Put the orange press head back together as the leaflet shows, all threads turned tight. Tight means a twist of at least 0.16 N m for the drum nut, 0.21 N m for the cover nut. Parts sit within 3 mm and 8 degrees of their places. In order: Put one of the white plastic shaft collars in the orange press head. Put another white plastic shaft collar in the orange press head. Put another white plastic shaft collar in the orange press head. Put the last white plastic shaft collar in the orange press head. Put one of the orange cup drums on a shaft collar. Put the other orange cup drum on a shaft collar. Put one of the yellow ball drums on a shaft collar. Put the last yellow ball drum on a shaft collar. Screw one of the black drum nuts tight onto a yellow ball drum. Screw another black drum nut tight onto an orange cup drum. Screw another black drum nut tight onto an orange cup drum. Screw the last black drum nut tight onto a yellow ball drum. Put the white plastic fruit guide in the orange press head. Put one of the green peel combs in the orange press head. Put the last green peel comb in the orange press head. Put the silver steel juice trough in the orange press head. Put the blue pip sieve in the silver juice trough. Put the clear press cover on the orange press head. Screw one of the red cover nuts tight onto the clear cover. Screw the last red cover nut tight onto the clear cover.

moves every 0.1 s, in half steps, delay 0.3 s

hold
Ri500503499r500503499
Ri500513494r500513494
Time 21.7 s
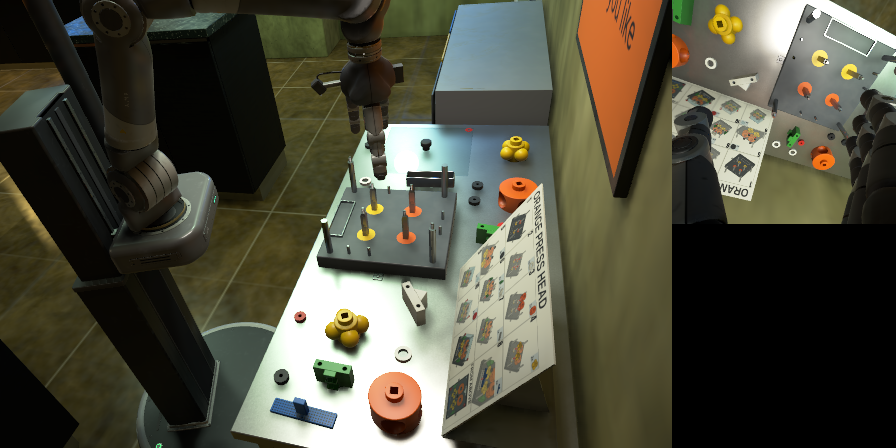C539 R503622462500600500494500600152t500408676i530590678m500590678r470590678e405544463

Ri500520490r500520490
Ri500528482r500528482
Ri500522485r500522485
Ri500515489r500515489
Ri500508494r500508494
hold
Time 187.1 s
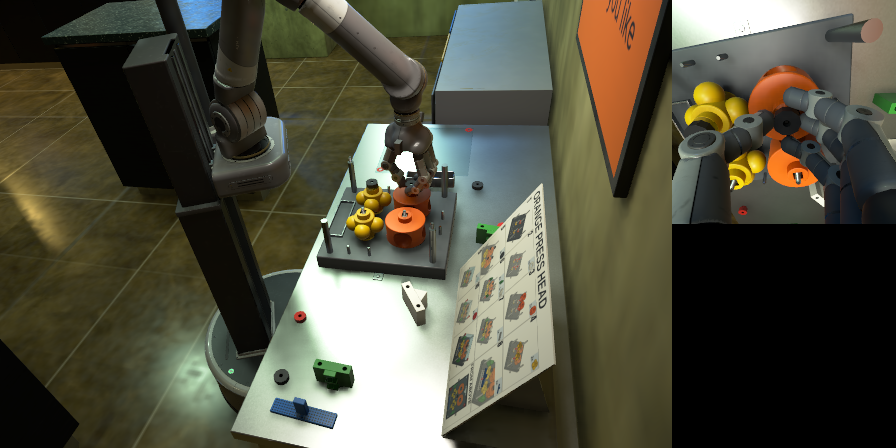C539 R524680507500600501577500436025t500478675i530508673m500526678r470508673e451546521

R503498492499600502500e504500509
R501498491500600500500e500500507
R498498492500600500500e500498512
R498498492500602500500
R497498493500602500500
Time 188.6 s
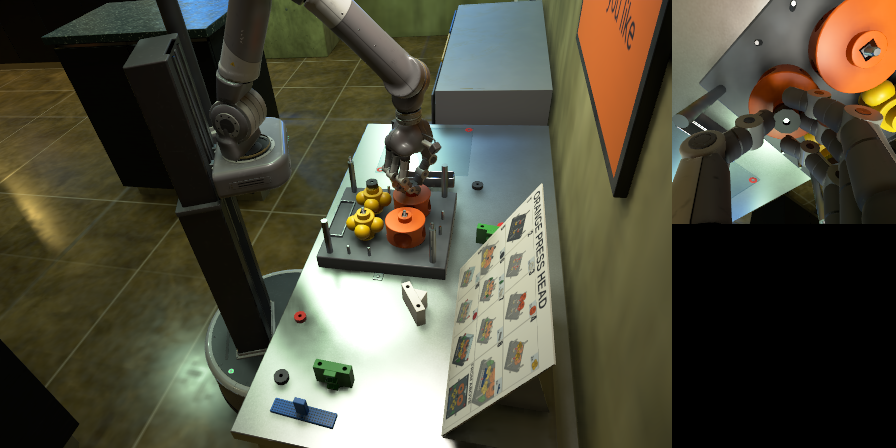C539 R525680507500600500406500467024t500479675i530507673m500526679r470507673e454546531

R490500486500530500500t500522490i500504501m500483494r500501501e498498496
Ri500503501e498500496
Rr500501501
R490500494499502502500t500519492m500485495
Rt500508497m500493498
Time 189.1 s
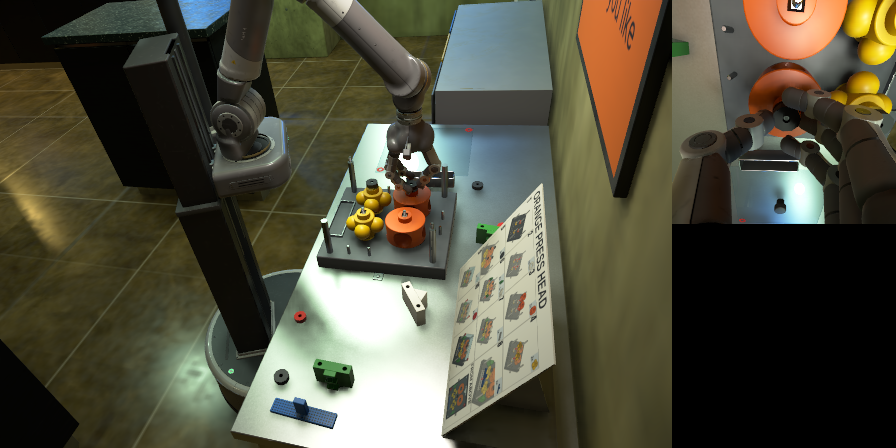C539 R526679507500600500403500525024t500479675i530508673m500525679r470508673e455546532

R490498494t500499500m500501500
Rt500498500i500502500m500502500r500502500
Rt500498500i500503500m500503500r500503500
Rt500498499i500505500m500505500r500505500
R498498499t500491499i500516502m500509499r500517502
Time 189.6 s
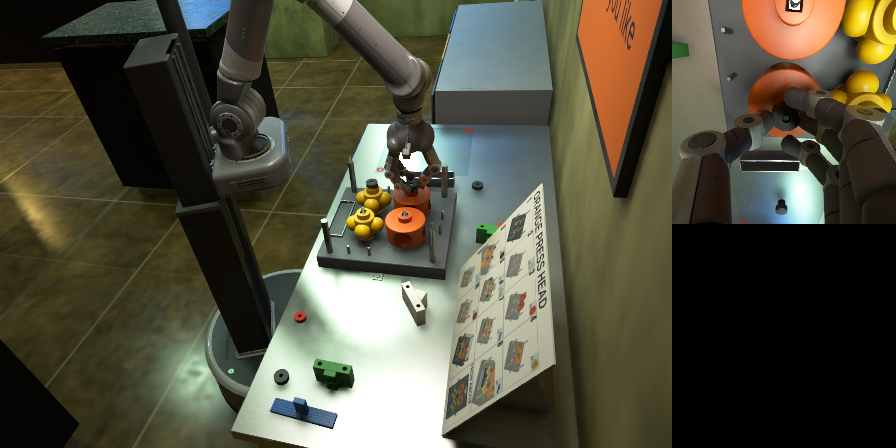C539 R525679507500600500403500526027t500476676i530509674m500526679r470508674e454546532

R502484501500498500500t500482499i500523503m500514499r500523503
R507464504500490500500t500482500i500523504m500509499r500523503
R524456515500470500500t500491501i500516503r500516503
R543454525500448500500
R555466532500434500500r500504501
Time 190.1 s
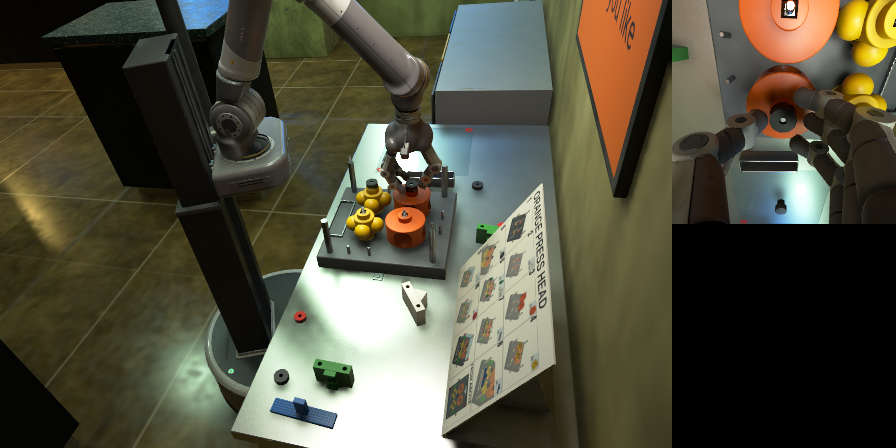C539 R525677506500600500403500525050t500464675i530527676m500537678r470527676e452545533

R559478537500426500500t500501500i500502500
R559486537500424500500
R559492537500426500500
R559494537501426498500
R559496537501426498500e537520486
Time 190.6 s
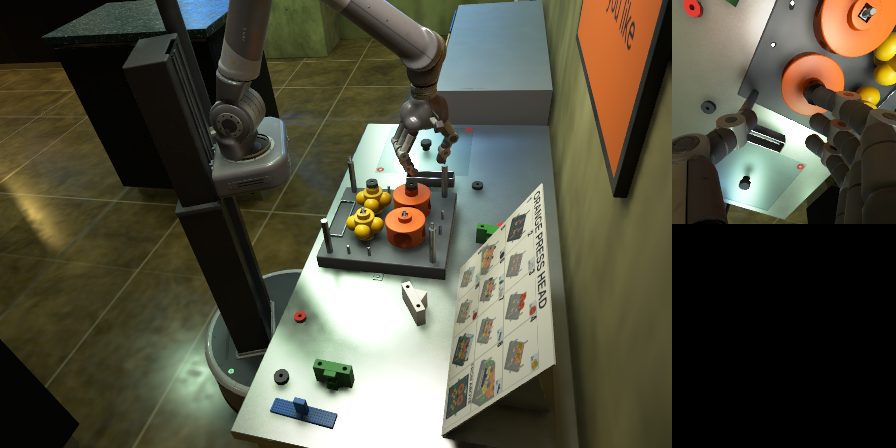C539 R538667515500600500405500468058t500458676i530538678m500539678r470539678e457547533

R559500534500426500500
R560502535500426500500
R561510538503426499500
R559518537501426498500
R557536533501428498500
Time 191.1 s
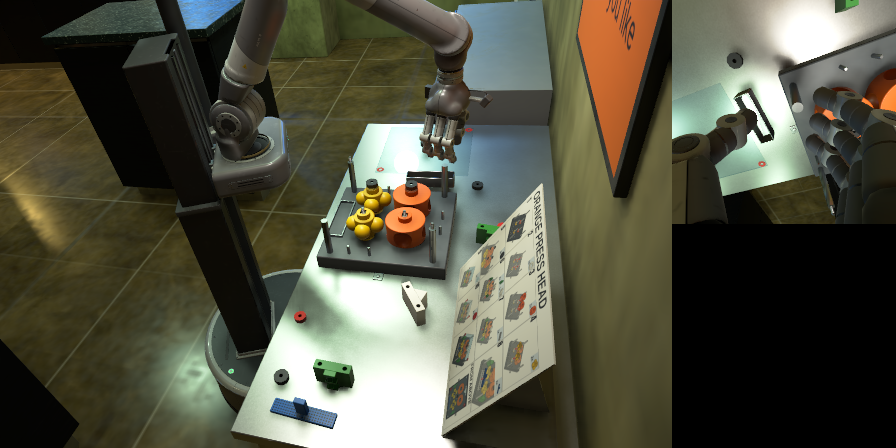C539 R555666524500600499450499413058t500458676i530539678m500539678r470539678e468553531

R556556535501430498500
R547576530501442498500
R533590523501458498500
R519588512501474498500e542546489
R510580506499488497500e531538489
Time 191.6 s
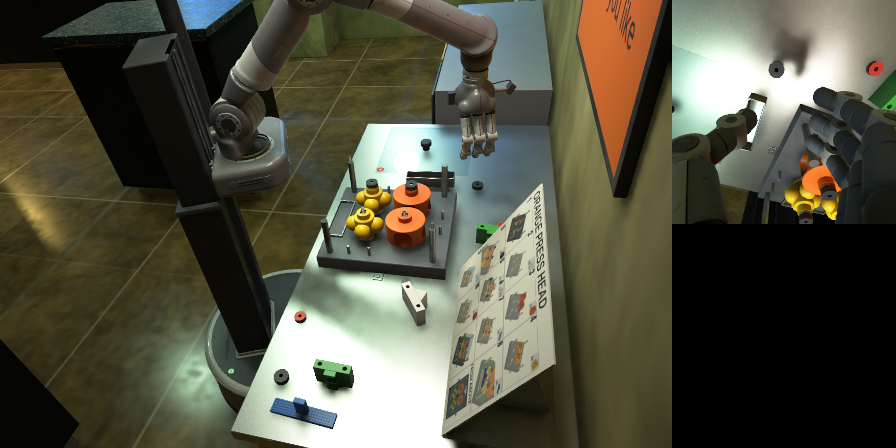C539 R571676535500600500517500402058t500458676i530539678m500539678r470539678e484566529

R503564502499496497500
R499548502
R498528499
hold
hold
